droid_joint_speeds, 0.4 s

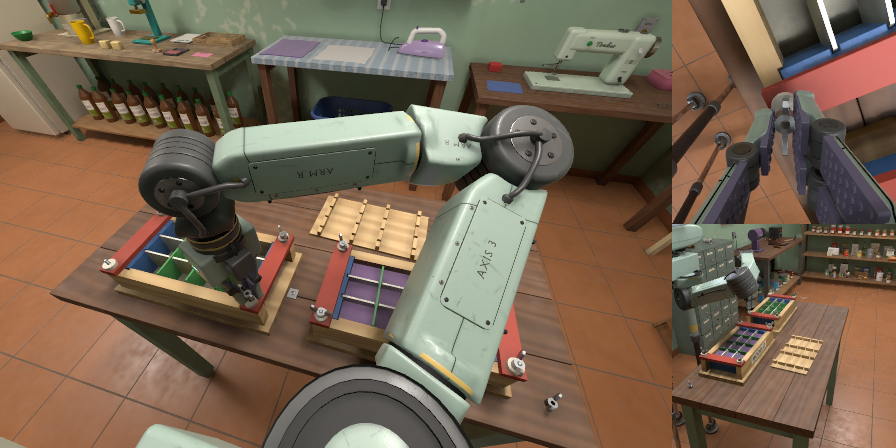R joints 23 109 -68 138 -62 90 52, 406 230 138, 0 0 -100, 92 -40 0, 12. Torso joints 620. Base. Camera 232 21 549, 65 18 -74, 27 -96 0

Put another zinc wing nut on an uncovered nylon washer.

[0.00, -0.02, -0.06, 0.03, -0.05, -0.04, 0.01, 0.95, 0.000, 0.000, 0.000, 0.000]
